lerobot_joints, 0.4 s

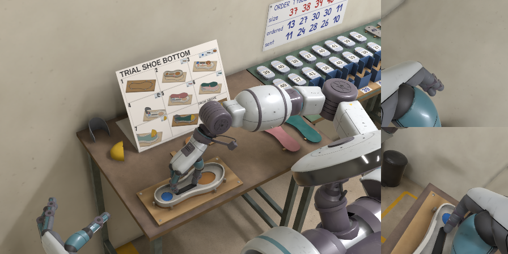R joints 122 30 -84 111 94 -58 -10, 614 121 46, 0 0 -100, 1 100 0, 33, tips 21 21 153, 21 94 155, 9 56 79. L joints 36 29 60 134 79 -72 72, 523 507 259, 67 -74 -1, -74 -67 0, 119, tips 21 13 152, 30 -130 154, 6 -130 154. Torso joints 290. Base. Camera -260 717 1249, 61 -42 -67, -55 -84 3
{"right_j1.pos": 122.1, "right_j2.pos": 30.5, "right_j3.pos": -84.4, "right_j4.pos": 111.5, "right_j5.pos": 94.2, "right_j6.pos": -58.1, "right_j7.pos": -9.9, "right_grip.pos": 28, "right_thumb_x.pos": 21.3, "right_thumb_y.pos": 21.4, "right_thumb_z.pos": 153.1, "right_index_x.pos": 21.4, "right_index_y.pos": 93.9, "right_index_z.pos": 154.9, "right_middle_x.pos": 8.7, "right_middle_y.pos": 55.8, "right_middle_z.pos": 78.9, "left_j1.pos": 35.5, "left_j2.pos": 29.0, "left_j3.pos": 59.6, "left_j4.pos": 133.8, "left_j5.pos": 79.1, "left_j6.pos": -71.7, "left_j7.pos": 72.5, "left_grip.pos": 100, "left_thumb_x.pos": 21.4, "left_thumb_y.pos": 13.5, "left_thumb_z.pos": 151.9, "left_index_x.pos": 29.9, "left_index_y.pos": -129.6, "left_index_z.pos": 153.6, "left_middle_x.pos": 5.8, "left_middle_y.pos": -130.1, "left_middle_z.pos": 154.5, "t1.pos": 290.2, "forward.pos": 0.0, "left.pos": 0.0, "turn_left.pos": 0.0}

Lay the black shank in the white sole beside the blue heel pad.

{"right_j1.pos": 122.1, "right_j2.pos": 30.5, "right_j3.pos": -84.4, "right_j4.pos": 111.5, "right_j5.pos": 94.1, "right_j6.pos": -58.1, "right_j7.pos": -9.8, "right_grip.pos": 33, "right_thumb_x.pos": 21.3, "right_thumb_y.pos": 16.4, "right_thumb_z.pos": 153.1, "right_index_x.pos": 21.4, "right_index_y.pos": 99.9, "right_index_z.pos": 154.8, "right_middle_x.pos": 8.8, "right_middle_y.pos": 54.2, "right_middle_z.pos": 92.7, "left_j1.pos": 35.5, "left_j2.pos": 29.0, "left_j3.pos": 59.6, "left_j4.pos": 133.8, "left_j5.pos": 79.2, "left_j6.pos": -71.7, "left_j7.pos": 72.5, "left_grip.pos": 100, "left_thumb_x.pos": 21.4, "left_thumb_y.pos": 13.5, "left_thumb_z.pos": 151.9, "left_index_x.pos": 29.9, "left_index_y.pos": -129.5, "left_index_z.pos": 153.6, "left_middle_x.pos": 5.8, "left_middle_y.pos": -130.1, "left_middle_z.pos": 154.5, "t1.pos": 290.2, "forward.pos": 0.0, "left.pos": 0.0, "turn_left.pos": 0.0}
